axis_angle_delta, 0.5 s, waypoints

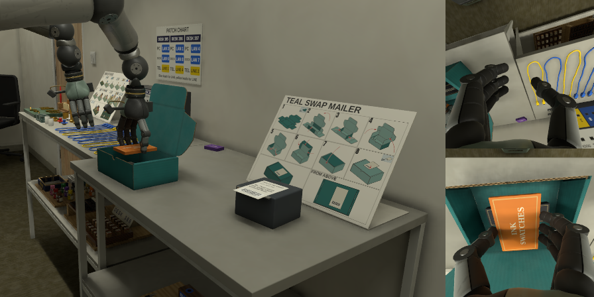R 601 13 100, 1 3 -100, -7 100 3, 71, tips 0 -48 145, 23 41 146, 0 41 147, -23 41 147. L 546 303 134, 19 0 -98, 34 94 7, 39, tips 0 29 145, 23 -28 147, 0 -27 146, -23 -27 147. Base. Camera 82 -1060 367, 61 76 -22, 78 -62 4

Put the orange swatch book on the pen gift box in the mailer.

right position: 0.2 -0.1 -5.8; rotation: 0.28 -0.96 -0.09 0.1; gripper: 5.6; thumb: 0.0 0.5 0.0; index: 0.0 -0.3 0.0; middle: 0.0 -0.2 0.0; ring: 0.0 -0.3 0.0
left position: 0.1 -0.1 0.0; gripper: 3.9; thumb: 0.0 0.0 0.0; index: 0.0 0.1 -0.1; middle: 0.0 0.0 0.0; ring: 0.0 0.1 0.0
base: 0.0 0.0 0.0
